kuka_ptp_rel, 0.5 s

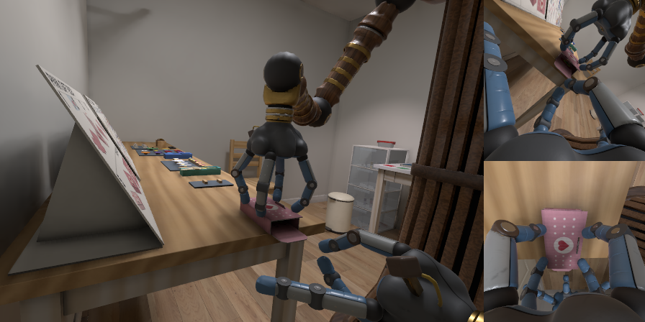R joints 45 27 -83 100 27 -102 -97, 572 -93 43, 0 0 -100, -76 65 0, 95, tips 0 -60 178, 55 4 178, 2 55 178, -57 -10 178. L joints 69 29 -103 59 135 -68 54, 553 75 2, 14 -99 -6, 0 -6 100, 7, tips 0 13 179, 143 0 160, 0 -13 179, -146 0 158. Torso joints 496. Camera 841 352 211, -39 -91 -15, -92 38 7

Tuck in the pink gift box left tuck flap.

R: PTP_REL {A1 0.04, A2 -0.04, A3 -0.02, A4 0.11, A5 -0.05, A6 -0.07, A7 0.01}
R: GRIP(80.1)
L: PTP_REL {A1 -15.25, A2 -1.82, A3 13.61, A4 -6.30, A5 -3.87, A6 -2.86, A7 1.50}
L: GRIP(7.0)
